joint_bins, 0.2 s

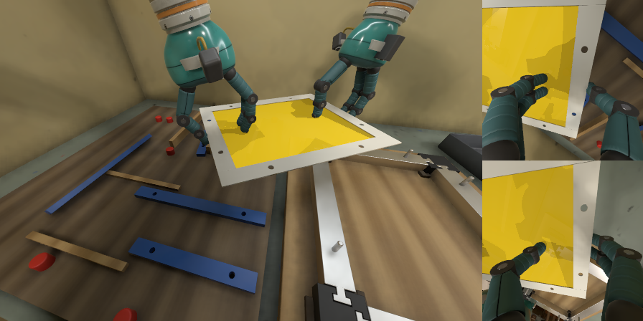R joints 91 40 -85 66 -72 75 -78, 548 -106 100, -9 18 -98, 47 -86 -21, 62, tips 0 -35 145, 12 45 147, -12 45 147. L joints 70 52 -62 111 75 -78 11, 436 95 99, 12 -21 -97, -48 84 -24, 56, tips 0 42 145, 12 -31 145, -12 -31 146. Torso joints 483. Base. Head 12 41. Camera 190 17 247, 74 15 -66, 20 -98 0

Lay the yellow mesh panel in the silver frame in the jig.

126 131 130 123 128 136 92 96 128 131 127 128 125 128 128 125 128 132 108 123 140 110 116 185 81 128 132 129 128 125 129 128 125 129 128 128 128 128 128 128
